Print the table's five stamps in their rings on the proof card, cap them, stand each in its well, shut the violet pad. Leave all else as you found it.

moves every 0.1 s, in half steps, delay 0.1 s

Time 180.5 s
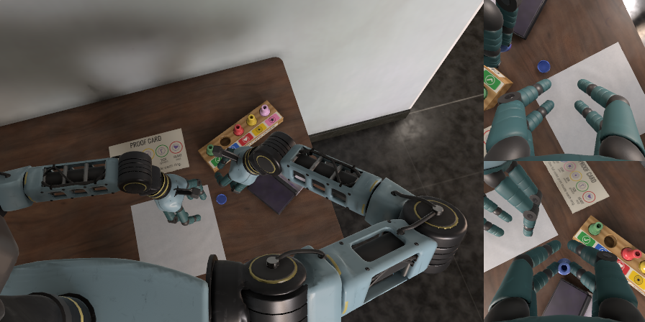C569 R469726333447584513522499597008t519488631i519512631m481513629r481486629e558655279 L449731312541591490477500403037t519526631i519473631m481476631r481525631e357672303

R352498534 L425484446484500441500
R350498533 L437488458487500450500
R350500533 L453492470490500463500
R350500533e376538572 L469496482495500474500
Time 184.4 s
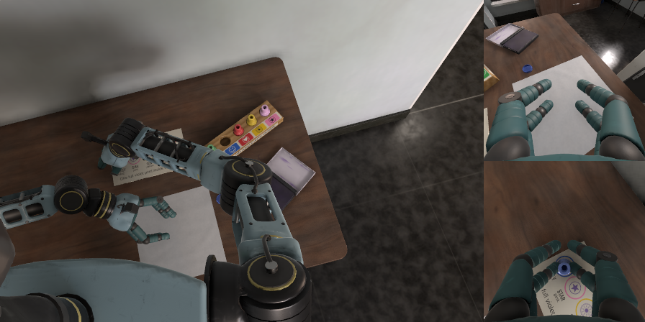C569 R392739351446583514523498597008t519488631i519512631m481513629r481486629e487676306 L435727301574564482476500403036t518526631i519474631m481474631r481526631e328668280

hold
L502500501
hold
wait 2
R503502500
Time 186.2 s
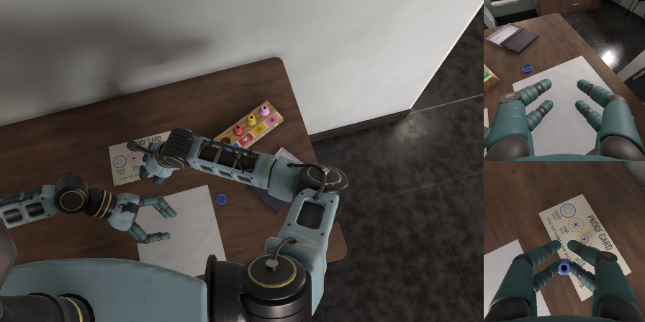C569 R425733340446583515523498597008t519488631i519512631m481513629r481486629e521676302 L435727301574564482476500403036t518526631i519474631m481474631r481526631e328668280

R629502432e616464432
R616504435e601460433
R598506443e582460441
R572508457
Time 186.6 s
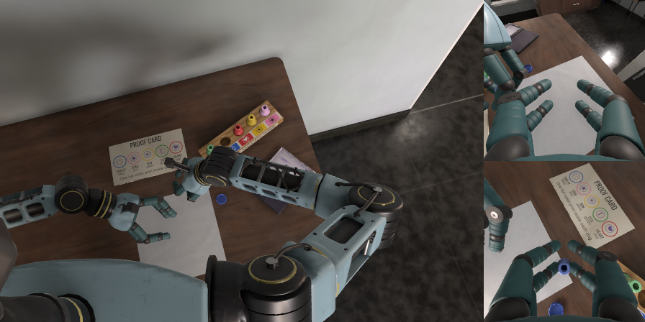C569 R447734329446583514523498597008t519488631i519512631m481513629r481486629e542671290 L435727301574564482476500403036t518526631i519474631m481474631r481526631e328668280

R547508470
R525506484
hold
hold
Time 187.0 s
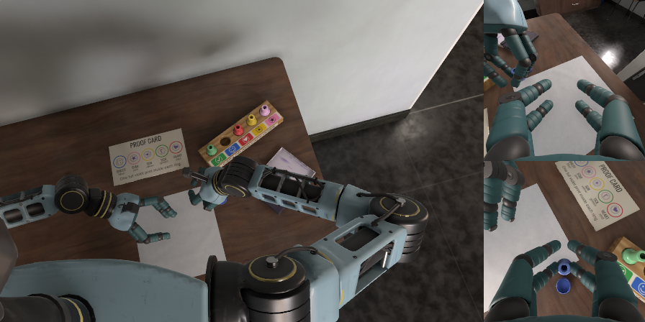C569 R455735324447583514523498597008t519488631i519512631m481513629r481486629e549667284 L435727301574564482476500403036t518526631i519474631m481474631r481526631e328668280

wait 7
R498500499
hold
R498502499
hold
hold
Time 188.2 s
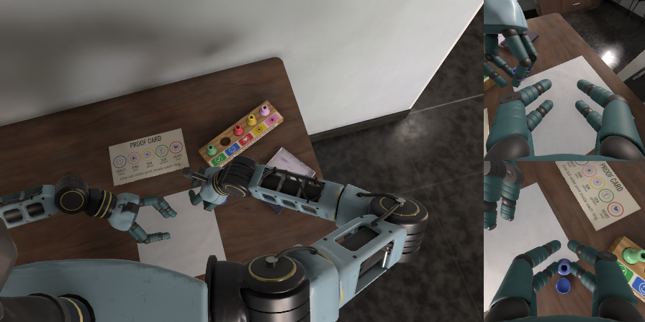C569 R455735324447583514523499597008t519488631i519512631m481513629r481486629e549667284 L435727301574564482476500403036t518526631i519474631m481474631r481526631e328668280

hold
R522498491
R544498485
R552500484
R542504487498500499500
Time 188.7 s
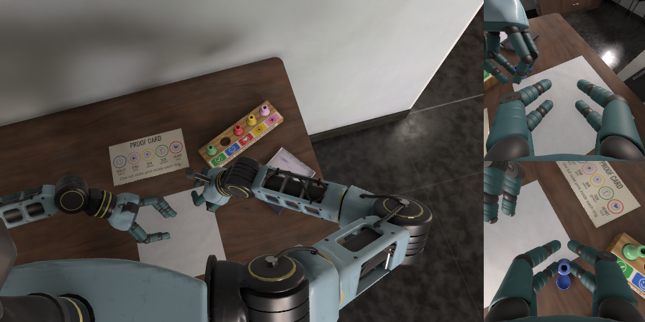C569 R458735324447583514523498597008t519488631i519512631m481513629r481486629e551665282 L435727301574564482476500403036t518526631i519474631m481474631r481526631e328668280

R523508492
R511510496
R502510497
R501508498
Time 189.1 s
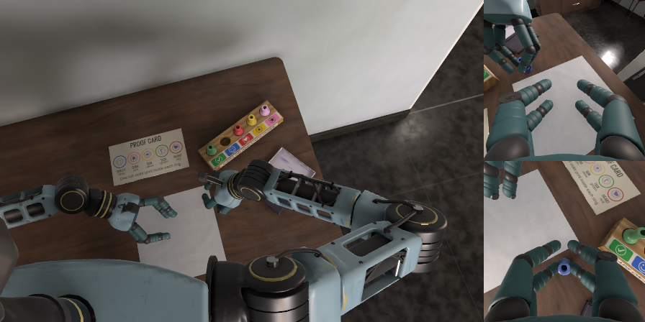C569 R463736322447584513523499597008t519488631i519512631m481513629r481486629e554662280 L435727301574564482476500403036t518526631i519474631m481474631r481526631e328668280

R498508499
R498510499
R500512497
R501512498
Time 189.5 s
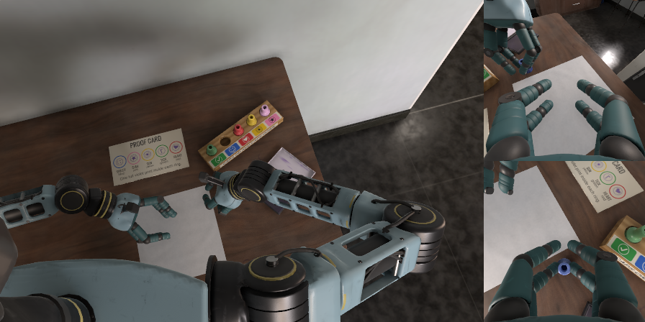C569 R463738322447584513523499597008t519488631i519512631m481513629r481486629e554663280 L435727301574564482476500403036t518526631i519474631m481474631r481526631e328668280

R501512498
R501514498
R501514498
hold
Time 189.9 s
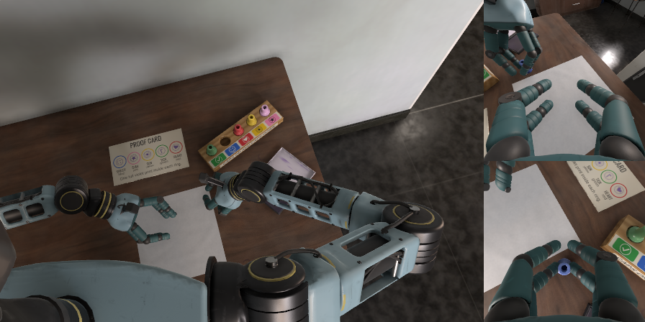C569 R463739322447584513523499597008t519488631i519512631m481513628r481486629e553663280 L435727301574564482476500403036t518526631i519474631m481474631r481526631e328668281

hold
R501500498
R501492498
R501482498
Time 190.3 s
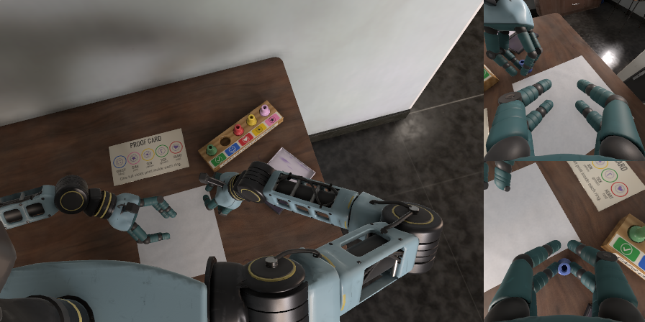C569 R463739322447584513523499597008t519488631i519512631m481513629r481487629e553664280 L435727301574564482476500403036t518526631i519474631m481474631r481526631e328668281

R500470497
R500452500
R500434510
R502424537
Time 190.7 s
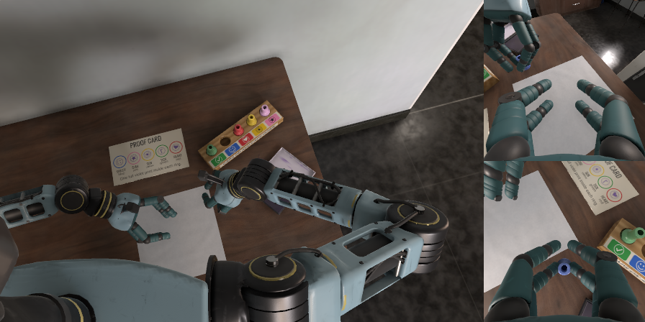C569 R463734322447584513523499597008t519488631i519512631m481513629r481486629e555662279 L435727301574564482476500403036t518526631i519474631m481474631r481526631e328668280

R504424568
R507446600
R509470622e470500557
R509490632
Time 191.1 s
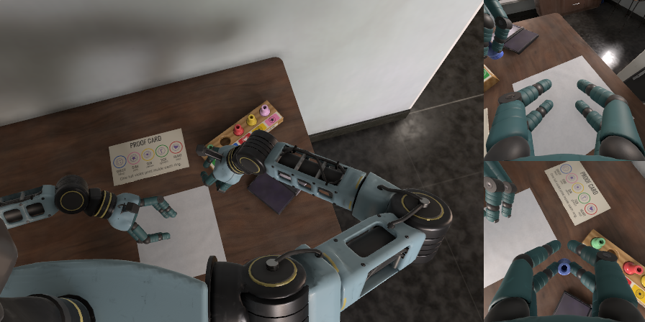C569 R464722335447584513523499597008t519488631i519512631m481513629r481486629e554658283 L435727301574564482477500403036t518526631i519474631m481474631r481526631e328668281

R509500632
R509516612
R508528586
R506536552
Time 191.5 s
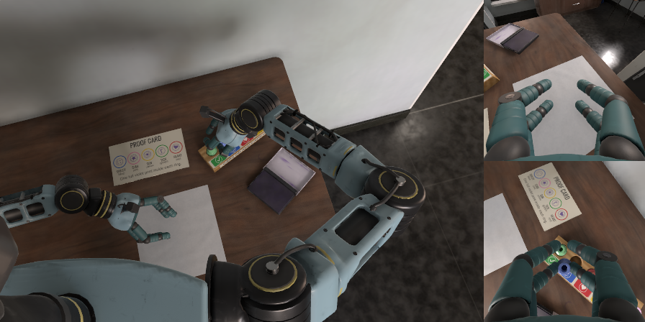C569 R466723356447584512522500598008t519488631i519512631m481513629r481486629e547661294 L435727301574564482477500403036t518526631i519474631m481474631r481526631e328668280

R504534525
R501524506
hold
hold
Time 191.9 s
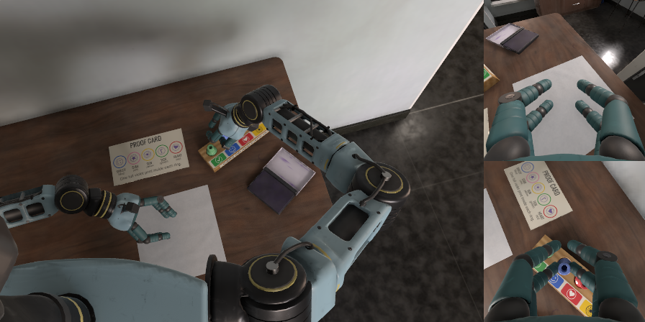C569 R466728362447584513522500597008t519488631i519512631m481513629r481486629e542664297 L435727301574564482477500403036t518526631i519474631m481474631r481526631e328668280

hold
hold
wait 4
R501510498
R500520497
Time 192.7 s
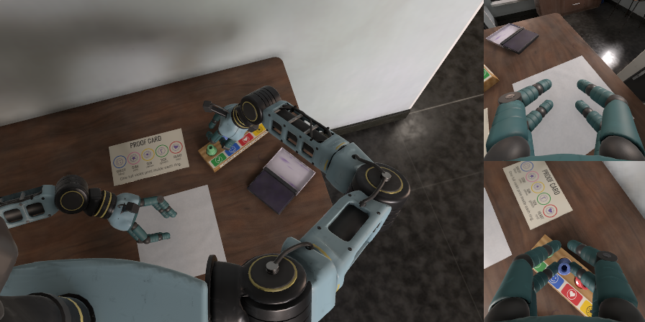C569 R466729361447584513523499597008t519488631i519512631m481513629r481486629e542664297 L435727301574564482476500403036t518526631i519474631m481474631r481526631e328668280

R500524497
R498522499
R498518499
R500516497
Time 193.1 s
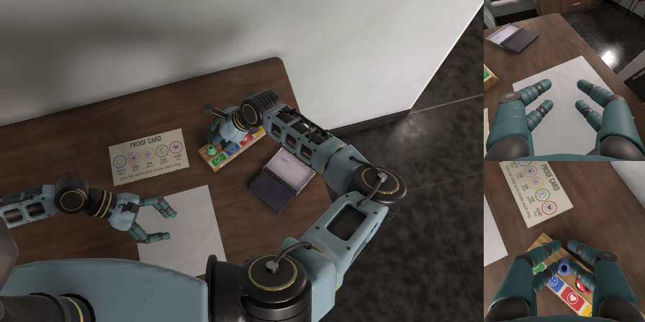C569 R466733361447584513523499597008t519488631i519512631m481513629r481486629e541665297 L435727301574564482476500403036t518526631i519474631m481474631r481526631e328668280

R501516498
R501516498
R498512499
hold
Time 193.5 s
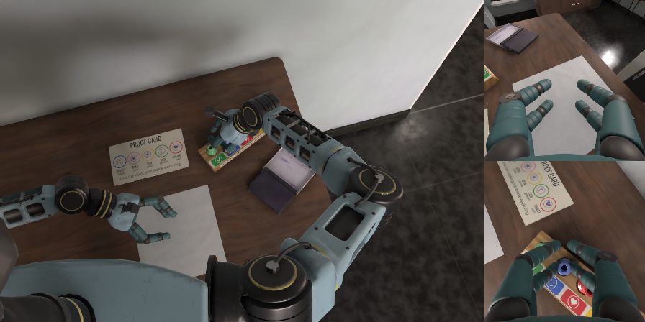C569 R466736361447584513523499597008t519488631i519512631m481513629r481486629e540666296 L435727301574564482476500403036t518526631i519474631m481474631r481526631e328668280

hold
hold
hold
Rm500487495r500513495 L530500503500490503500t500495500i500504500m500505500r500496500
R501498498m500496499r500504499 L566500509500480503500e537524528
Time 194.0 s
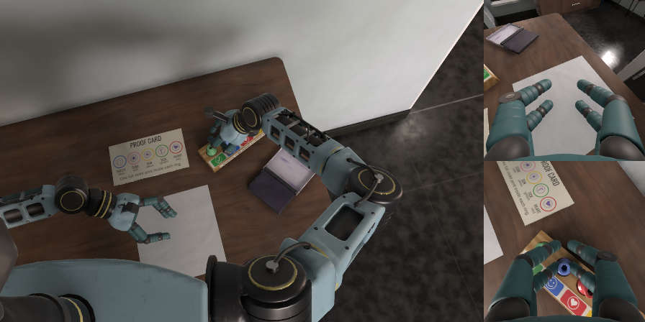C569 R466736361447584513523499597008t519488631i519512631m481513629r481486629e540667296 L435727301574564482477500403035t518526631i519474631m481474631r481525631e328668280

R503494500t500499500i500501500m500501500r500499500 L605500514501468506500t500495500i500504500m500505500r500496500e565546537
R506490499t500496500i500504500m500503500r500497500 L631498519501460506500t500496500i500504500m500505500r500496500e590568530
R511480496t500495500i500505500m500505500r500496500 L647496521501456506500i500504500r500496500
R518466493500500497500r500497500 L652494521502454504500t500497499m500504499
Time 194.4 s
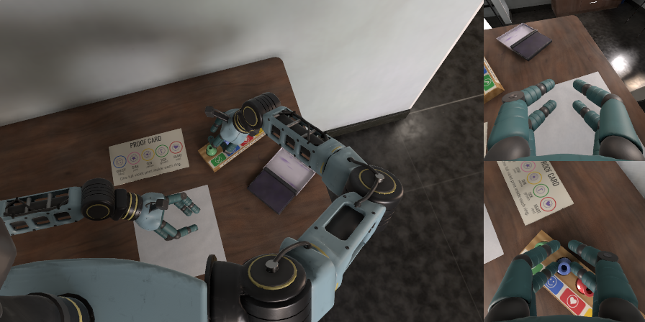C569 R467735361447584513523499597012t519485631i519514631m481516629r481484629e540666296 L453728304574567495494499400024t518519631i519479631m481480631r481521631e338675286

R530452487496504495500t500496500i500505500m500502500 L650496523502452504500t500491497i500511497m500512496r500488497
R546444482491510488500m500500501r500500501 L648496523501452506500t501500500i500501500m500500501r500499500
R574454471484520478500 L634496521501456506500t500502501m500497501
R602470461477530470500m500501502r500500502 L617496518501460506500e637534478
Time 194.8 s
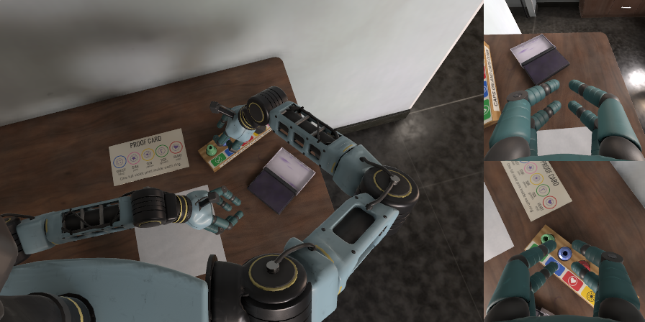C569 R473727359451586513526501596022t519481631i519519632m481518629r481482630e545662295 L479728309571569514521499402014t519515630i519485630m481486630r481515630e362690285

R621486456471536466500r500499501e542454474 L586496512500470503500i500498501
R628496453468538463500 L560496507502480501500m500499500
R629502452465538464500 L530498503
R625504454465536466500 L512498501502494501500
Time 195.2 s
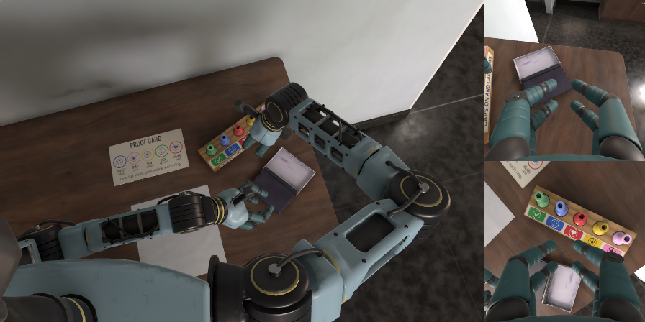C569 R494725352471596506546509588023t519481631i519520632m481519631r481481631e553655290 L494728312566571525536500407020t518518631i519482631m481482631r481518631e381694282

R611510459467532470500
R594516465472526477500
R564524475479518484500
R536526485487512490500
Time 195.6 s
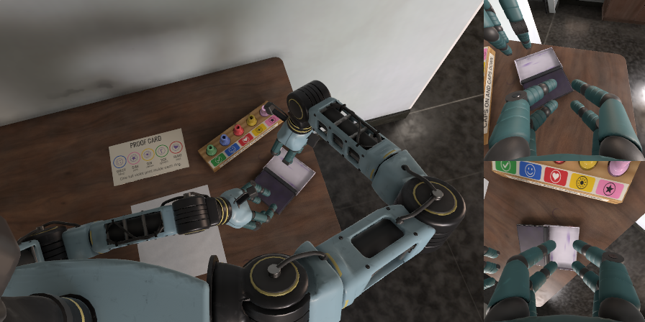C569 R513727345486599492563515576023t519481631i519520632m481519631r481481631e556651286 L494728312565571527538500408020t518518631i519482631m481482631r481518631e384694281

R514518491
hold
hold
hold
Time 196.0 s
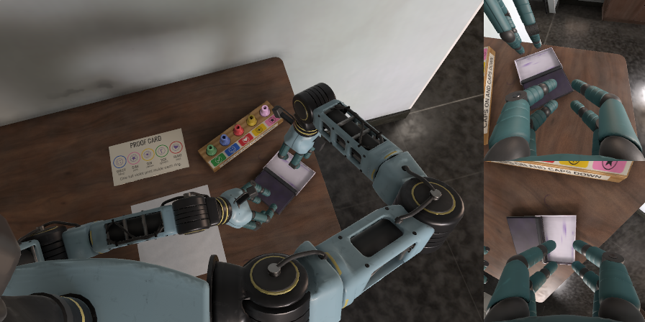C569 R516730344489599489567516573023t519481631i519520632m481519631r481481631e556652286 L494728312565571527538500408020t518518631i519482631m481482631r481518631e384694281

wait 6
L497500498
L494500498
R496498499
hold
hold
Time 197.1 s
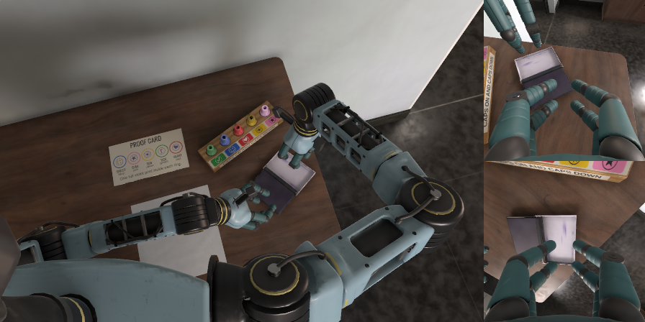C569 R516730344489599489567516573023t519481631i519520632m481519631r481481631e556652286 L494728312565571527538500408020t518518631i519482631m481482631r481518631e383694281

hold
R504528501m500501500r500499500 L502528501
R508554506 L505556504500500497500
R506566505500498497500 L505568504
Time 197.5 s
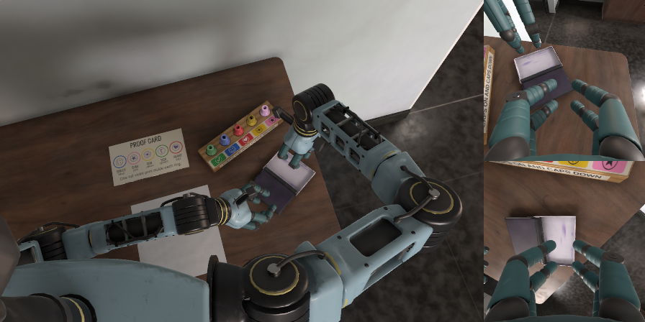C569 R516733344489599489567516573023t519481631i519520632m481520631r481481631e555652286 L494730312565571527538500408020t518518631i519482631m481482631r481518631e384694281

R503558502 L502558504
R501538498 L502536501
R498520496 L500520500
R492506491502500501500 L500506500
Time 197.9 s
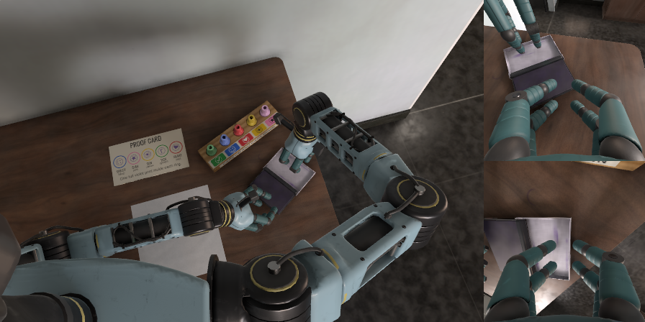C569 R517742345490599488566516573023t519481631i519520632m481520631r481480631e553657288 L495740313566570527538499408020t518518631i519482631m481482631r481518631e385695279

R488500486
R488500486
R492498491
R495492494496500502500i500499499m500499500
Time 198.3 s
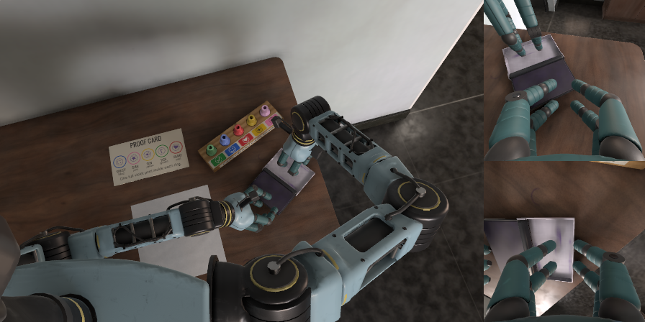C569 R516742344490599489566515573024t519481631i519521632m481521631r481480631e553657287 L495740313566570527538500408020t518518631i519482631m481483631r481518631e385695279

R496484495494500505500 Lm500498501
R497474498490500510500m500497499 Lm500497501
R495466496485500514500i500497499
R494460495482500517500m500496499e498488513 Lm500496501
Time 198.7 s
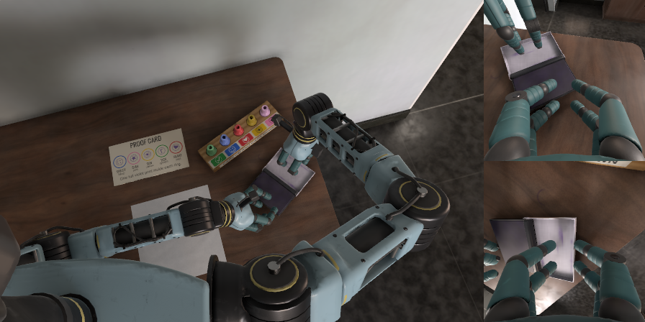C569 R515740343486598485565521573025t519481631i519522631m481522632r481480631e553656287 L495740313566571527538499408020t518518631i519482631m481485630r481518631e385695279

R492454491480500517500i500496499 Lm500495502
R490452487480500517500m500495499 Lm500494502
R486454482481500516500
R480456477486500512500m500495499 Lm500493502
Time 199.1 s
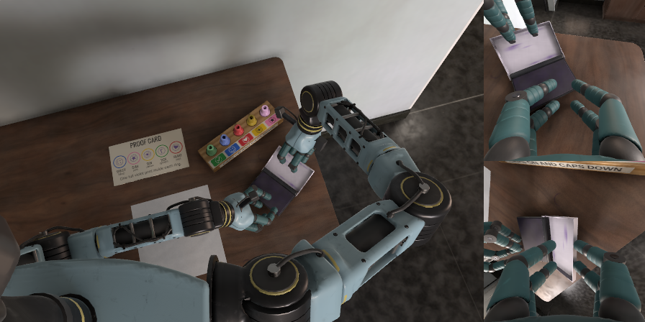C569 R514732342476594474563535570024t519480631i519521631m481521631r481480631e553654289 L495740313566571527538499408020t518518631i519482631m481485630r481518631e385695279

R476460472491500508500i500497500
R470464467 Lm500492502
R468470463
R466478462 Lm500492502
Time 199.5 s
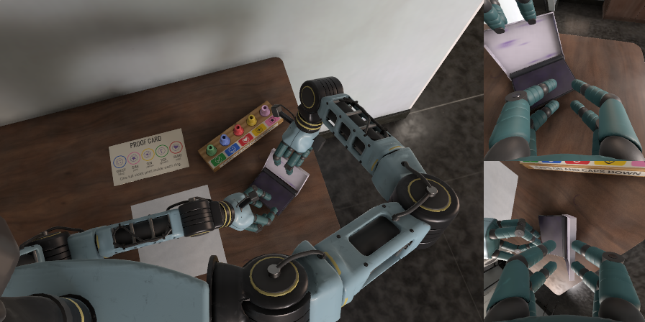C569 R510725337472591470561541568021t519481631i519518630m481518630r481480631e555652288 L495740313566571527538499408020t518518631i519482631m481483630r481518631e385695279

R466484462i500501501m500500501
R468492466i500502501m500501501 Lm500493502
R470496467i500503501m500502501 L497498498m500495502
R471498468502500497500i500503500m500503500 L480492480m500501500e478502496
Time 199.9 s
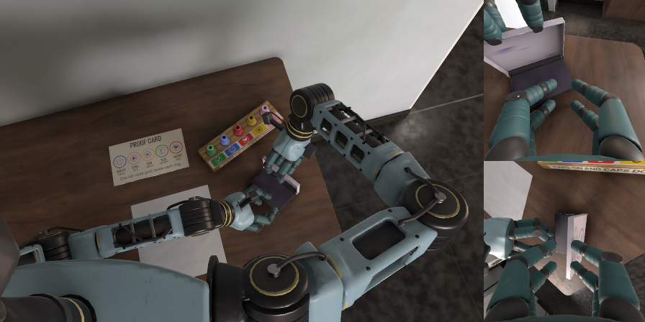C569 R505722331472591469561541568021t519481631i519518631m481517631r481480631e557651285 L495740314566570527538500408020t518518631i519482631m481477632r481518631e385695279

R468500466509500492500i500502500 L457482460m500504499e454508485
R464506461516500485500m500502500 L427464447m500505498e424508478
R464512458524500478500 L406452445m500504499e405504473
R473514470529500474500 L403448452e405498476
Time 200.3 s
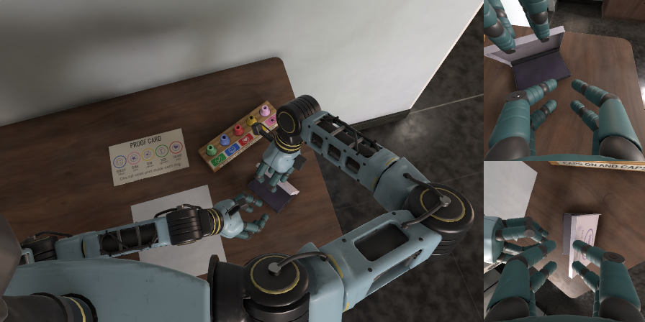C569 R500723326478594475563533570023t519481631i519520631m481520631r481480631e558650283 L487736307566570527538500408020t518518631i519482631m481480631r481518631e378696277

R487516488532500471500 L414454461e417492480
R498526499532500471500 L438464473e440492487
R502534504529500474500 L459476482e460492490
R502536501520500483500 L477488490e479494494
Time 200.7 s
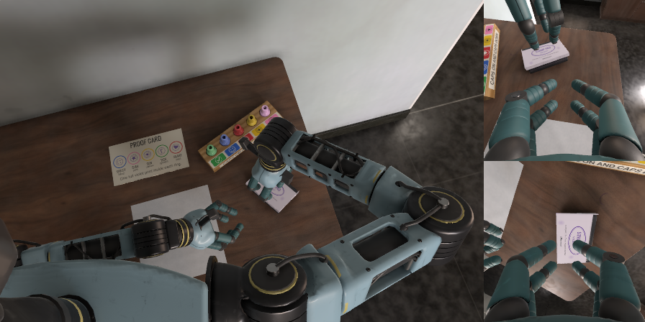C569 R498727324494600493567509574023t519480631i519520631m481520631r481480631e558651282 L474729301566570527538500408020t518518631i519482631m481482631r481518631e363696273

R500532500512500491500 L489494494e491498498
R498520499 Le497500500
hold
hold
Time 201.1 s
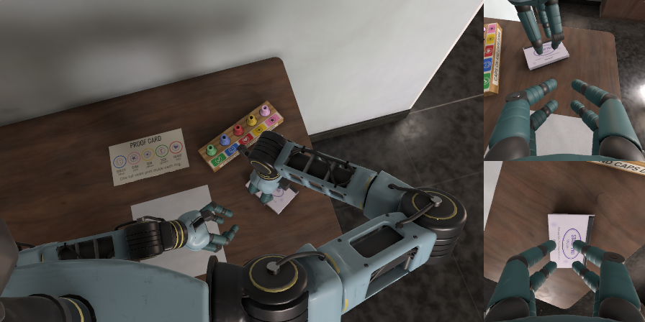C569 R498732324500600500567500574023t519480631i519520631m481520631r481480631e557653282 L472728300566570527538500408020t518518631i519482631m481482631r481518631e360695272

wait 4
R502516501501504498500
R504534505501506498500
R504540505
R500534503
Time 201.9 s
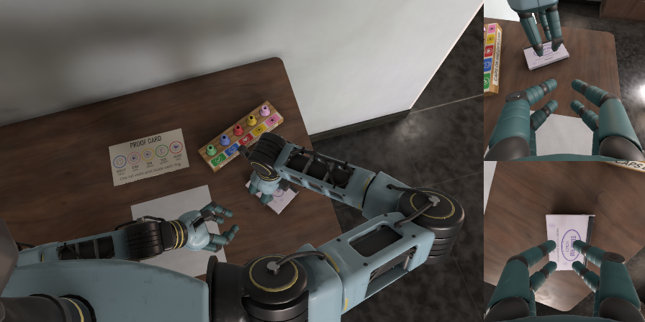C569 R499735325500600500568500573023t519480631i519520631m481520631r481480631e557654282 L472728300566570527538500408020t518518631i519482631m481482631r481518631e360695272

R500526500
R498520499
R500514497t500499500
hold
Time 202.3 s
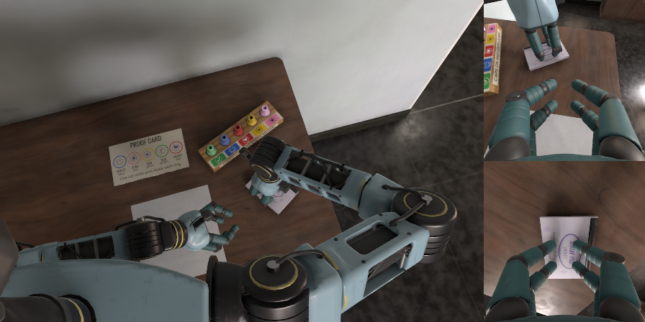C569 R499740325500600500569500573022t518481631i519520631m481520631r481480631e556656283 L472728300566570527538500408020t518518631i519482631m481482631r481518631e361695272

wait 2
Rt500498501r500499501
hold
R500496497t500484501i500514501m500514501r500485501 Lt500512500i500489500m500488500r500512500
R498472496t500480500i500517500m500517500r500482500 Lt500513500i500488500r500513500
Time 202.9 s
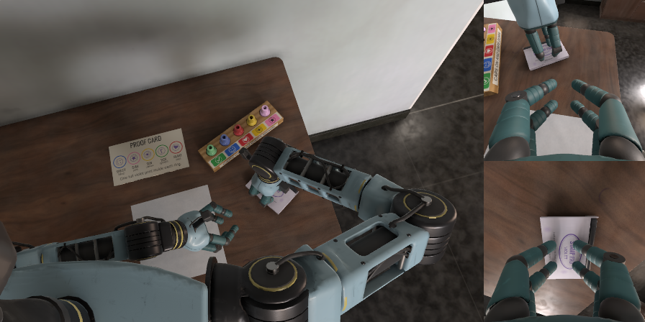C569 R499740325500600501569499573022t518481631i519520631m481520631r481480631e556656283 L472728300566570527538500408020t518518631i519482631m481482631r481518631e361695272

R493440490t500480500i500518500m500518500r500481500 Lr500511500
R484408478t500494500i500506500m500506500r500493500
R478402466t500503500i500499500m500499500r500501500
R473412460
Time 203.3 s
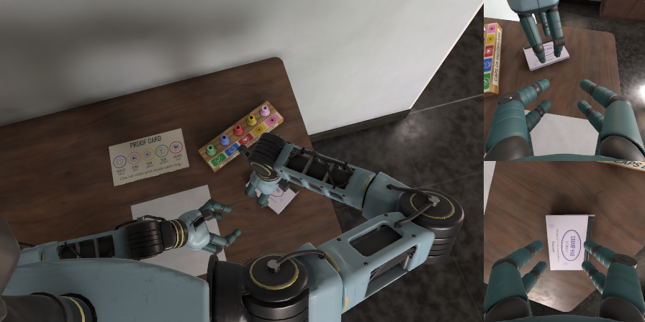C569 R498732324500600501569499572059t518461631i519536631m481536631r481463631e557653282 L472728300566570527538499408044t518530631i519470631m481471631r481530631e361695272

R475434464t500504500
R482454471
R489472482r500501500
R493486490
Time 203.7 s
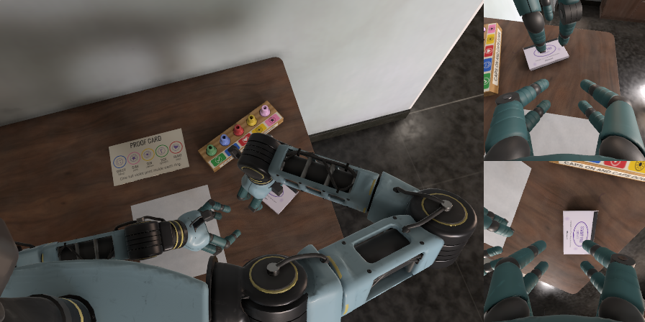C569 R494719318500600501569499572051t518466631i519534631m481534631r481466631e559650281 L472728300566570527538500408045t518531631i519470631m481470631r481530631e360695272

R496494495
hold
hold
hold
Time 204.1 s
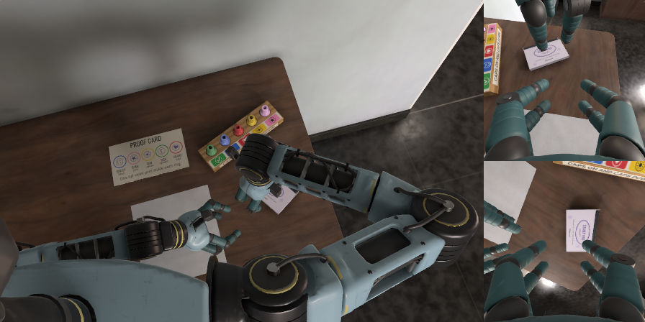C569 R494717317500600500569499572050t518467631i519534631m481533631r481466631e559650281 L472728300566570527538500408045t518531631i519470631m481470631r481530631e361695272

hold
hold
hold
hold
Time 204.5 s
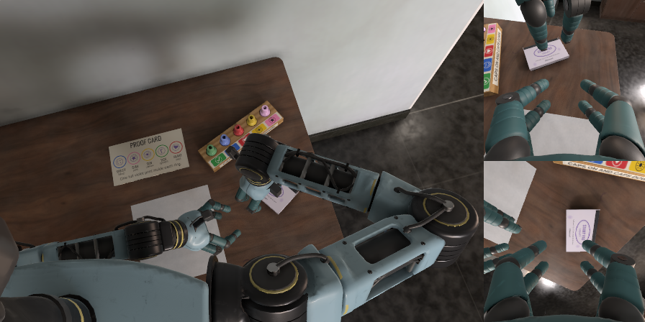C569 R494717317500600500569499572050t518467631i519534631m481533631r481466631e559650281 L472728300566570527538500408045t518531631i519470631m481470631r481530631e361695272

hold
hold
hold
hold
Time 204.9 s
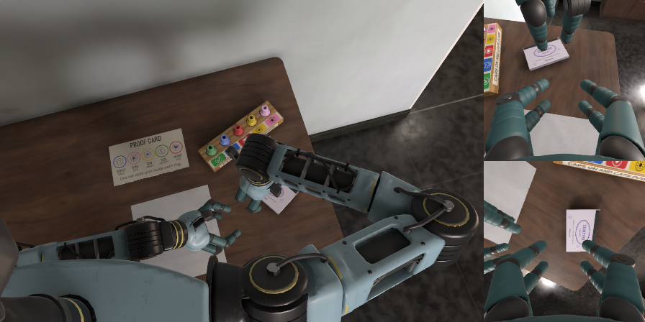C569 R494717317500600500569499572050t518467631i519534631m481533631r481466631e559650281 L472728300566570527538500408045t518531631i519470631m481470631r481530631e361695272

done
